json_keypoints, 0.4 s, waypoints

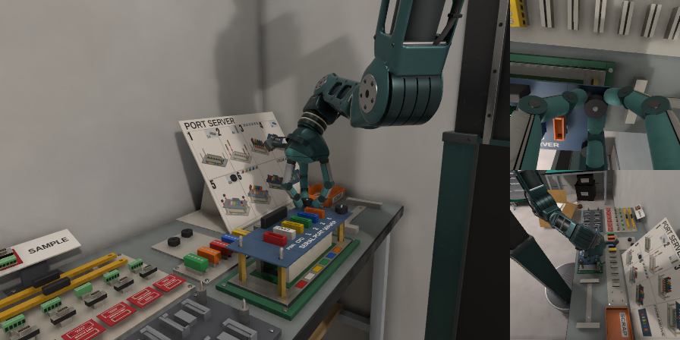R 55 -341 90, -1 0 -100, -99 -13 1, 25, tips 0 -20 152, 18 11 152, -18 10 153. Base. Camera 415 270 320, -35 -91 -22, -93 37 -3
{"arm": {"points": [56.3, -341.0, 210.2, 77.6, -338.2, 90.1, 33.4, -344.1, 90.4], "thumb": [0.0, -19.8, 152.2], "index": [18.2, 10.5, 152.2], "middle": [-18.1, 10.5, 152.5]}, "base": [0.0, 0.0, 0.000]}

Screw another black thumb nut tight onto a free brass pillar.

{"arm": {"points": [54.8, -342.0, 209.9, 65.2, -348.8, 89.8, 44.1, -333.0, 90.0], "thumb": [0.0, -9.0, 147.0], "index": [5.2, 2.9, 144.7], "middle": [-3.8, 2.0, 144.3]}}
